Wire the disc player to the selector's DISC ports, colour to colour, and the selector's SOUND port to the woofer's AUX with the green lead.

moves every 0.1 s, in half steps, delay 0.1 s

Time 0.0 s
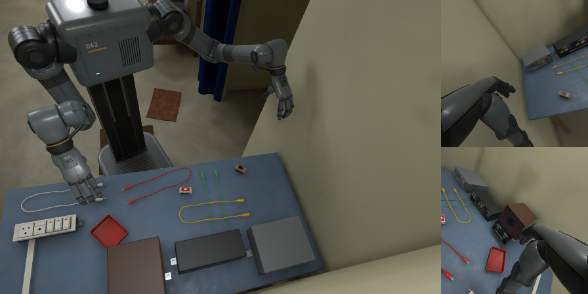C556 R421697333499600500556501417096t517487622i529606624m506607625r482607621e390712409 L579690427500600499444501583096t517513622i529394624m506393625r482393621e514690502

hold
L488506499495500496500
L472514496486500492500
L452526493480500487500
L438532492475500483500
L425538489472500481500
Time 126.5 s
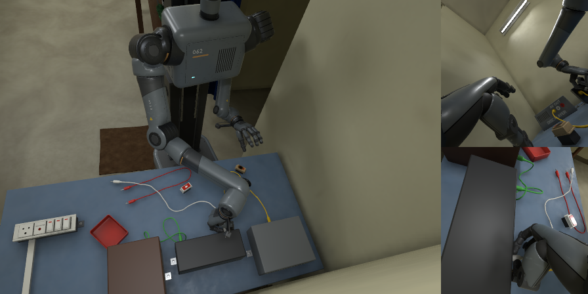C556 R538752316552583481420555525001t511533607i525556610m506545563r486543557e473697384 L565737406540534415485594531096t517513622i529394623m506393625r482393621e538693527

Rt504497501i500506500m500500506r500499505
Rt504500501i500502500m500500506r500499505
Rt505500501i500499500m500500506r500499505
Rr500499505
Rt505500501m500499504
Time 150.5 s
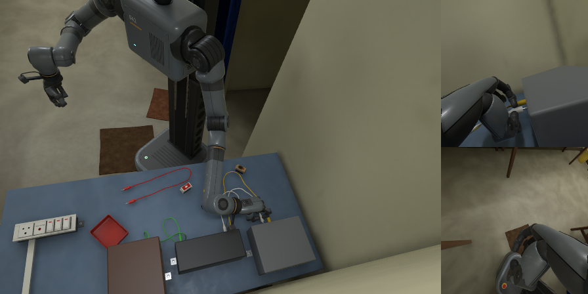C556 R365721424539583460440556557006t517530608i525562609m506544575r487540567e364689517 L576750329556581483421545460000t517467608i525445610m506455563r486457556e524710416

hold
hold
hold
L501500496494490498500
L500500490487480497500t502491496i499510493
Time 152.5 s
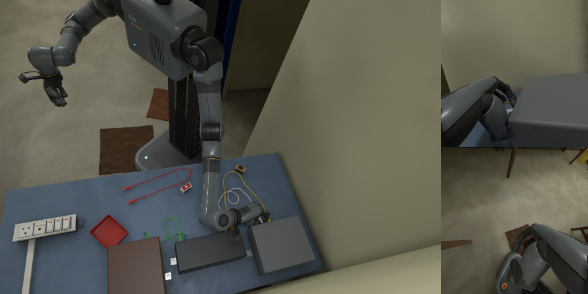C556 R365721425539583460440556557006t517530608i525562609m506544575r487540567e364689517 L576750325562578489437541434000t513465607i525445610m506455563r486457556e518706399

L501502486484498495500
L504504485482510491500t510481489i498521482
L507502488494518495500t508481488i499520484
L509498489509518502500
L506494487519504508500
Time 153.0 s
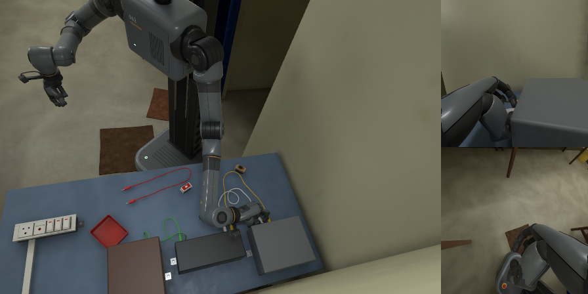C556 R365721425539583460440556557006t517530608i525562609m506544575r487540567e364689517 L577751325564573478435537433000t513465607i525445610m506455563r486457556e519707404

L501492486521490506500
L497496488506488502500t508480489i498522483
L497500488491494498500
L497500488490496497500
hold
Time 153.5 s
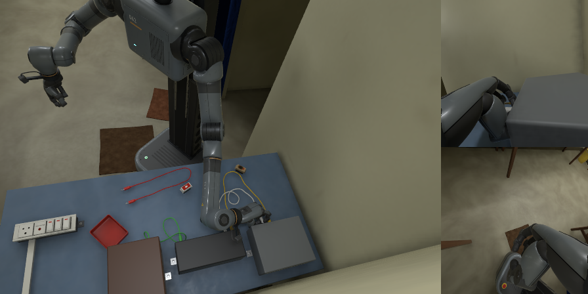C556 R365721425539583460440556557006t517530608i525562609m506544575r487540567e364689517 L577750325562577485435540435000t511463607i525444611m506455563r486457556e519706401

hold
hold
L500498484
hold
hold
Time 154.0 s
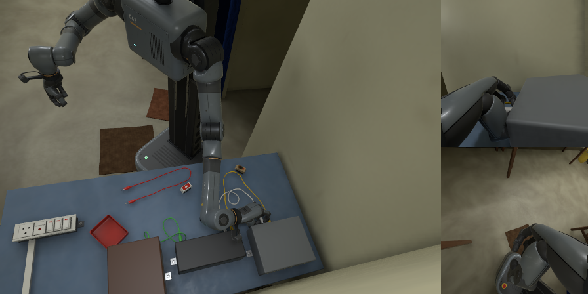C556 R365721425539583460440556557006t517530608i525562609m506544575r487540567e364689517 L577750324563576484436539434000t511462606i525444611m506455563r486457556e519706400

Lt510480489i498523482
hold
hold
L500498490502502501500t509482490i498523483
L499498494502504501500t509483490i498522484
L498498499504504501500t509484491
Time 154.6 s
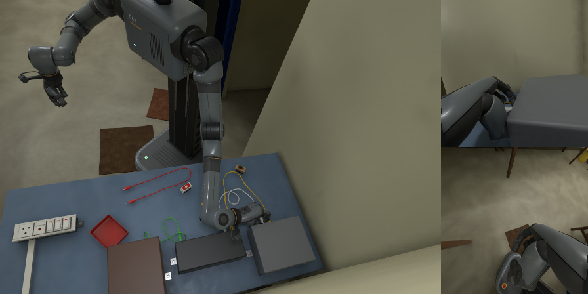C556 R365721425539583460440556557006t517530608i525562609m506544575r487540567e364689517 L577750324562576484435539435000t511462607i525444612m506455563r486457556e519706401

L499498502504504501500i498521485
L499498502504504501500
R500500500 L499498502t509484491
L498498499500500500500
Li498520485
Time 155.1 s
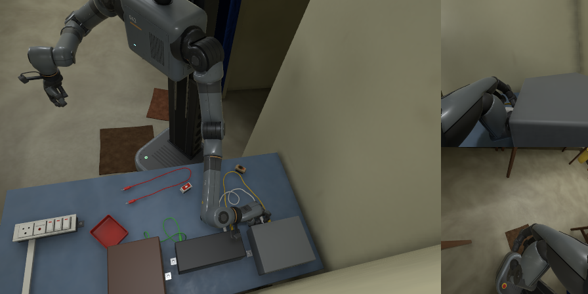C556 R365721425539583460440556557006t517530608i525562609m506544575r487540567e364689517 L577750325562577484433541438000t511463608i525445612m506455563r486457556e520707403

hold
L498500499t508487493i499516488m500501501r500501502
Lt507496497i500505494m500501505r500501505
L500500500t505505500i500495497m500501510r500503507
Lt505506500i501493497r500501506
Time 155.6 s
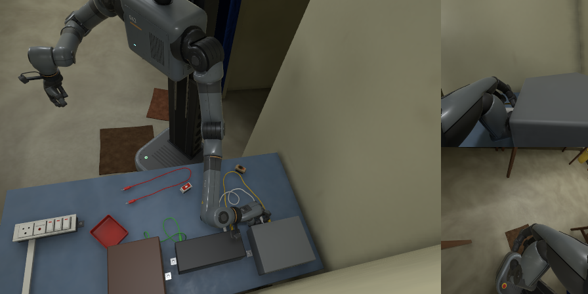C556 R365721424539583460440556557006t517530608i525562609m506544575r487540567e364689517 L577750325562577484433541438000t513464608i525445611m506456566r487458559e520707403

L498498499t504506500i501493498m500500506r500501506
Lt504506500m500500503
Lt503506500i500499500
R498500499 Lt503506501i500500501
Lt503506502
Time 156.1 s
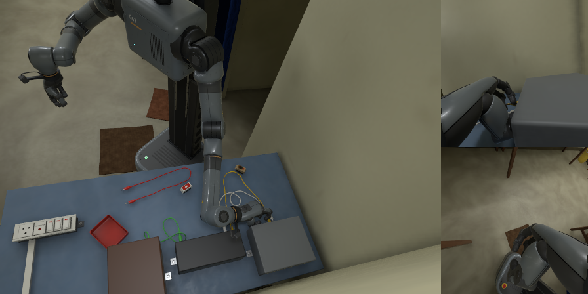C556 R366721425539583460440556557006t517530608i525562609m506544575r487540567e364689517 L577750326562577484433541438005t516468606i525437608m506456575r487460566e520707404

hold
Lt504505502
hold
L495496493t504505502
L491488493
L483480499
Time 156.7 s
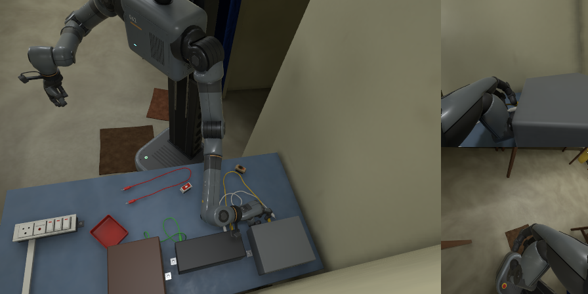C556 R365721425539583460440556557006t517530608i525562609m506544575r487540567e364689517 L577750326562577484433541438006t517469607i525437609m506456575r487460566e520707404

L476472511
L471472531
L472478549t500500501
R502500501 L478486564t497497500
L482492568t497496499e504514567
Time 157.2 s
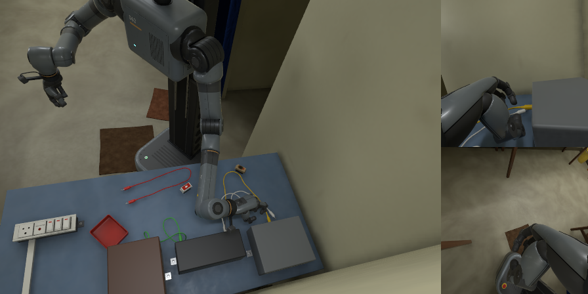C556 R365721424539583460440556557006t517530608i525562609m506544575r487540567e364689517 L571744331561577484433541438010t520474609i525437609m506456575r487460566e518710412

L485496557e505508555
L489500540
L493502525
L497500513
L498500506
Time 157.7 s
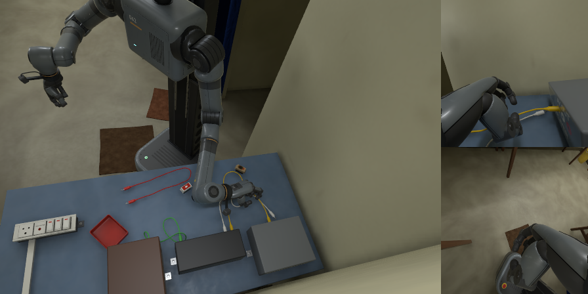C556 R365721424539583460440556557006t517530608i525562609m506544575r487540567e364689517 L567743345562577484433541438007t518470608i525437609m506456575r487460566e519712425

hold
L499500502
hold
hold
L509498502497500508500t500502500
L520496503494502518500t499500500
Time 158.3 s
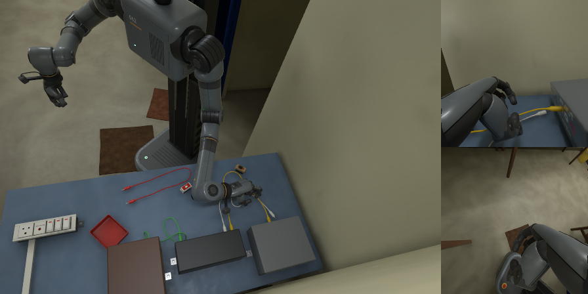C556 R365721424539583460440556557006t517530608i525562609m506544575r487540567e364689517 L567743346561577484433540438007t518470608i525437609m506456575r487460566e519713426

L528496507491502524500t499500500
L532500508491502528500t500499500
L534504509491502531500
L534508509491502531500
L532512508489500530500
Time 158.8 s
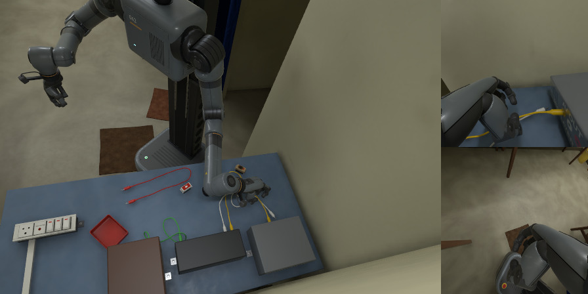C556 R365721424539583460440556557006t517530608i525562609m506544575r487540567e364689517 L574743347540588476424517437007t517470608i525437609m506456575r487460566e520712430

L532514508489500530500
L529516508491502528500
L526516505493502525500
L522516505494502521500
L518514504495500516500
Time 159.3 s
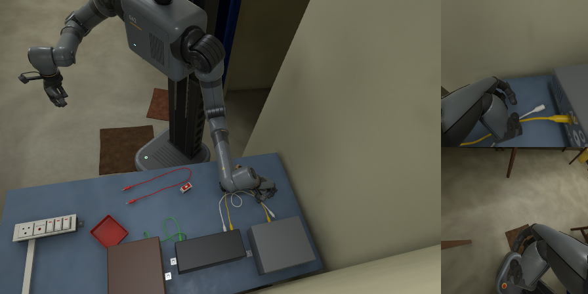C556 R365721424539583460440556557006t517530608i525562609m506544575r487540567e364689517 L581748348517593468422492437007t517470608i525437609m506456575r487460566e522712432

L509508505497500510500
hold
R499500502
hold
L501500498
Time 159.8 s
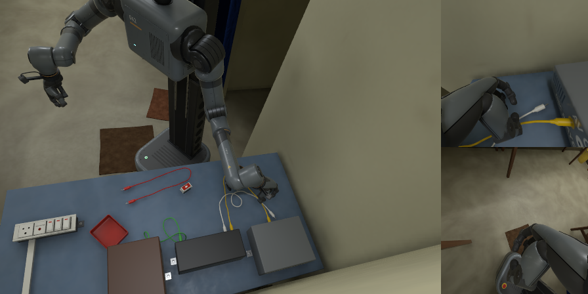C556 R365721424539583460440556557006t517530608i525562609m506544575r487540567e364689517 L582749349510593466423486438007t517470608i525437609m506456575r487460566e522712432

L507502491
L512506481
L517512475e517496478
L519520472e519494476
L517526475
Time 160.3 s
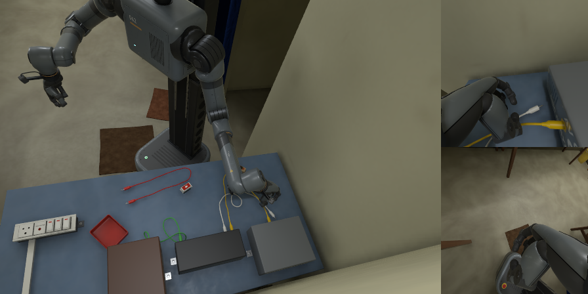C556 R365721425539583460440556557006t517530608i525562609m506544575r487540567e364689517 L585751345511593466423486438007t517470608i525437609m506456575r487460566e524712428

L512532481
L507536491
L504536495498502499500
L501532498
L500528500
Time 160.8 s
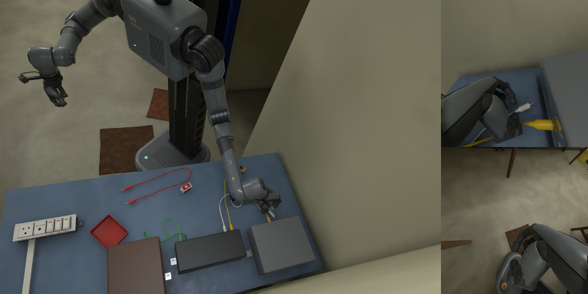C556 R365721425539583460440556557006t517530608i525562609m506544575r487540567e364689517 L588760341511593466422486439007t517470608i525437609m506456575r487460566e526711424

L500520500
L500516500
hold
hold
hold
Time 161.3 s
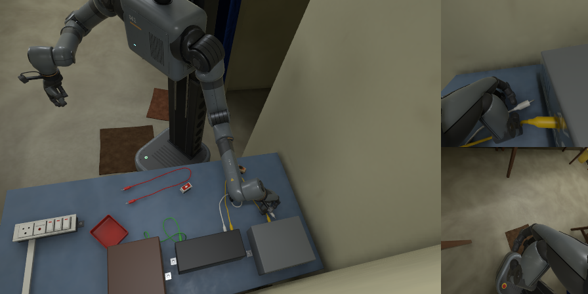C556 R365721425539583460440556557006t517530608i525562609m506544575r487540567e364689517 L588763341511593465422486439006t518470608i525438608m506456575r487460566e526711424

Lt500498500i500502501
L498506499t500496500i500504501
L498504499
Lt499496500i499505500
Lt499497500i499505500
Lt499497500i499505500
L502500501t500497500i500505500
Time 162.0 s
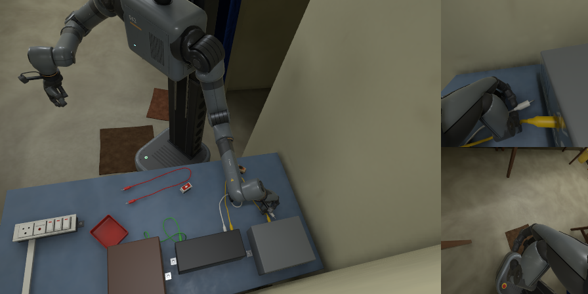C556 R365721425539583460440556557006t517530608i525562609m506544575r487540567e364689517 L588763341511593465422486439000t518466608i525444609m506456575r487460566e525711424

L505496504t500496500i500505500
L512494507t500496500i500500499
L519492512t500498499i500502499
R501500498 L526494518t501495497i500505497m500500498r500500498
L530498521m500500497r500500497
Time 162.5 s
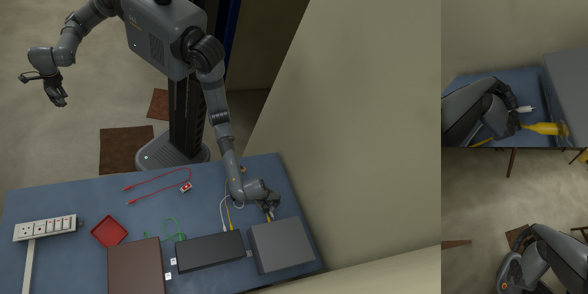C556 R365721424539583460440556557006t517530608i525562609m506544575r487540567e364689517 L590761342511593465422486439000t517464608i524447609m506456575r487460566e526711425

L526504518t501495497i500505497
R499498502 L520508510m500500497r500500497
L512508507t501497498i500503498m500500497r500500497
L506506505m500500497
R500502500 Lm500500497r500499498
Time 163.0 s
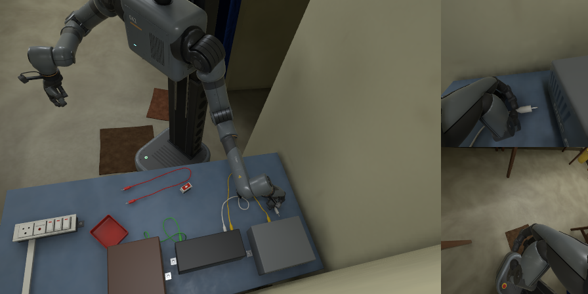C556 R365721424539583460440556557006t517530608i525562609m506544575r487540567e364689517 L596762346511593465422486439000t517464608i524449609m506456570r487459562e528710427

Li500503499
Lt501496499r500499499
Lm500500499
Li500503498r500500499
Lt500499499i500499499m500500501r500500501
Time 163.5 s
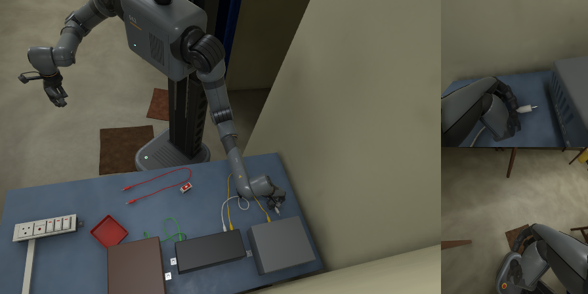C556 R365721424539583460440556557006t517530608i525562609m506544575r487540567e364689517 L596762346511593465422486439000t517464608i524449609m506456567r487458560e528710427

Lt500504500i501491500m500500505r500501504
Lt500509501i501486500m500500506r500501507
Lt500510502m500500506
Lt500509502i501491501
Lt500506500i501494501
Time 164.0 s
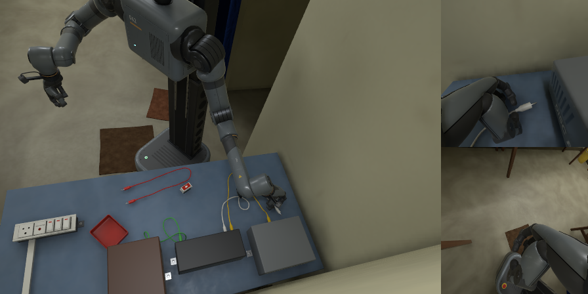C556 R365721424539583460440556557006t517530608i525562609m506544575r487540567e364689517 L596763347511593465422486439007t517470608i525438608m506456573r487460566e528710427

hold
Lt500501499i501496501
L500500500t500498499
L501498498i500497502
L502498494500496500500t500498500
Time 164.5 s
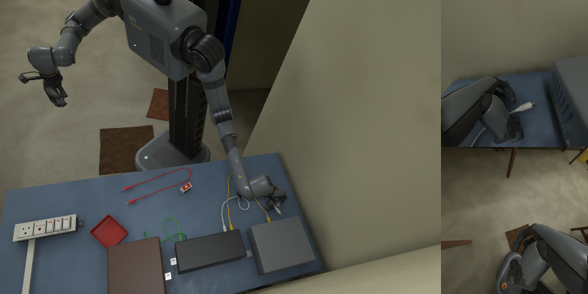C556 R365721424539583460440556557006t517530608i525562609m506544575r487540567e364689517 L596762347511593466422486439014t517475608i526432608m506456575r487459567e528710427

L501498488500492500500i500500501
L501498486500490500500
L501498486500490500500i500501500
L503500487500490500500i500502500
L501502488500490500500i500502499
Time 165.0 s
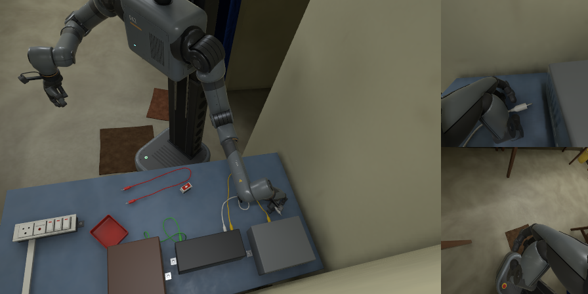C556 R365721424539583460440556557006t517530608i525562609m506544575r487540567e364689517 L596762344513593467427486433013t518473608i526432610m506456575r487459567e528710423

L502504491
L501508496
Li500501500
hold
hold
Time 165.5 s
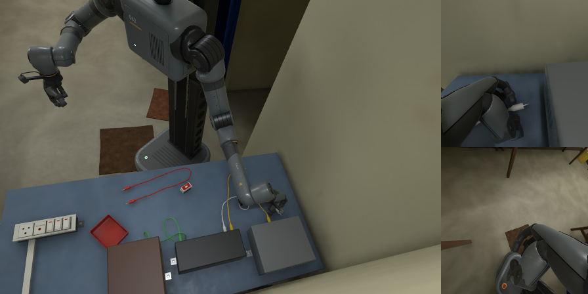C556 R365721425539583460440556557006t517530608i525562609m506544575r487540567e364689517 L597763342515593467430487430011t518473608i526435608m506456575r487459567e528709419

Li500500501
hold
L500502500502490501500
L501500498502480501500i500500501
L501500498500474500500i500499501
L501500498500476500500i500499501
L502504501500484500500
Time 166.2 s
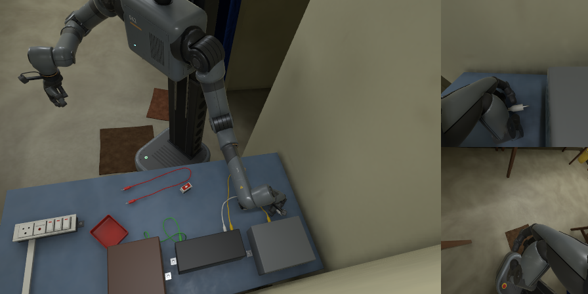C556 R365721424539583460440556557006t517530608i525562609m506544575r487540567e364689517 L597762342519593470439487422011t518473608i526435609m506456575r487459567e528708415

L502506501
hold
Li500498501
L500506503
hold
L499506502t500497500i500501501
Lt500495500i500504501
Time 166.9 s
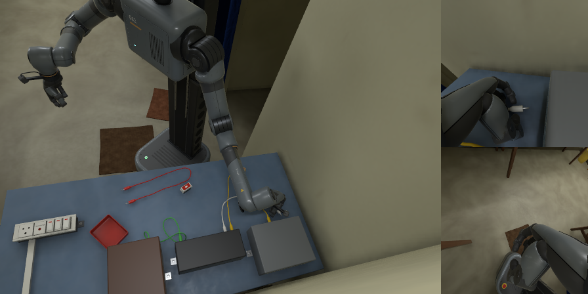C556 R365721424539583460440556557006t517530608i525562609m506544575r487540567e364689517 L598763342521593471444487418011t518473608i526436608m506456575r487459567e528708412

hold
Li500505500
L498506499t500498500i500505500
Li500505500
Lt500498500i500504501
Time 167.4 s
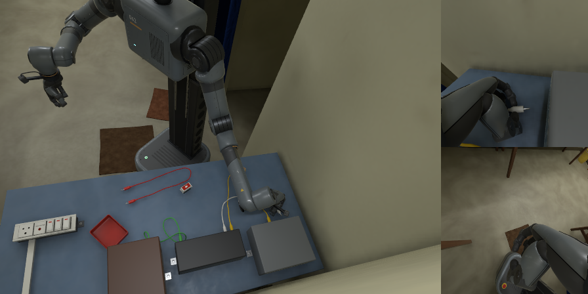C556 R365721424539583460440556557006t517530608i525562609m506544575r487540567e364689517 L598763343521593471444487418002t518468608i525442608m506456575r487459567e528708412

Lt500501500i500499500
Lt500496497i500504497m500500499r500500499
Lt501490495i499509494m500500497r500500497
Lt502486494i499512493
Lm500500497r500500497
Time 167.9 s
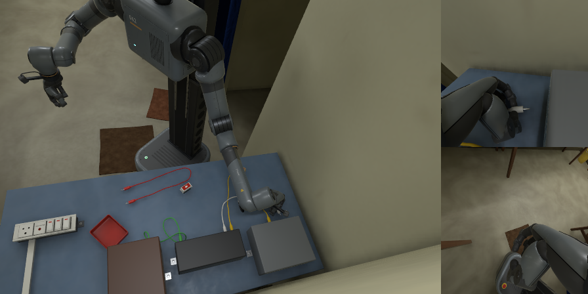C556 R365721424539583460440556557006t517530608i525562609m506544575r487540567e364689517 L598763342521593471444487418000t517466606i525445607m506456573r487459565e527708412

L500502500t502487495i499512494m500500497r500500497
Lt502487494m500500497r500500497
Li499513493m500500497r500500497
Lm500500497r500500497
L500502500
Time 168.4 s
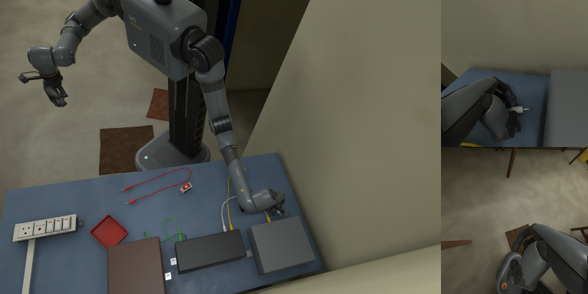C556 R365721425539583460440556557006t517530608i525562609m506544575r487540567e364689517 L598763342521593471444487418000t516465607i525445608m506456568r487459560e528708412

L500496500m500500497r500499497e507500508
L500490500
L501480498t503489495i499511493m500500497
L500472500t503493497i499507496m500499498r500499499
L500466500t503495498i500505497
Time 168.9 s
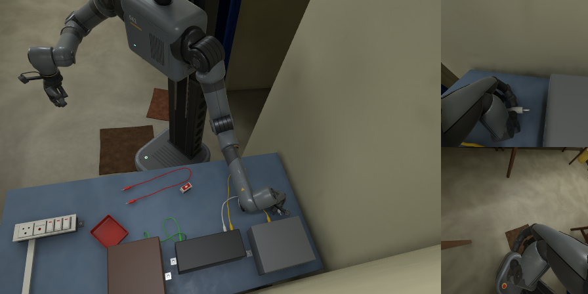C556 R365721424539583460440556557006t517530608i525562609m506544575r487540567e364689517 L598760342521593471444487418000t516465607i525445608m506456564r487458557e528708413

L500468500r500499499
L500478500
hold
hold
hold
L496480505502506497500
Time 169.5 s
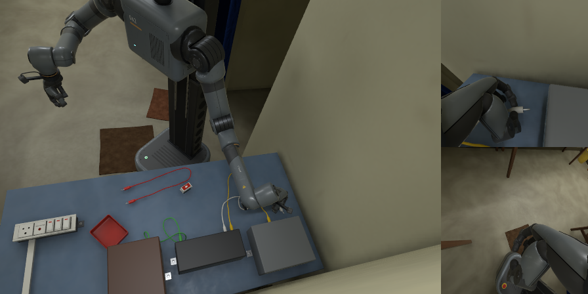C556 R365721424539583460440556557006t517530608i525562609m506544575r487540567e364689517 L598755342521593471444487418000t517466607i525445608m506455563r486457556e529708413

L490458510505510494500
L480448515508516486500
L471450518510520480500
L462460513511520476500t502493497i499507496
L454472510513520474500t502491496i499508495
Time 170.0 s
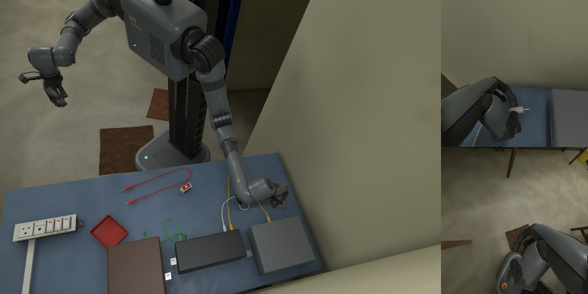C556 R365721424539583460440556557006t517530608i525562609m506544575r487540567e364689517 L594745345526593473434497424000t517466607i525445608m506455563r486457556e528710420

L448484508514520473500t503490495i499510494
L448494505512518471500t503488495i499511493e496504538
L449510503511514470500t503487494i499512492e496502528
L452526503513512470500t503486493
L459540501513508474500t503488495i499511493
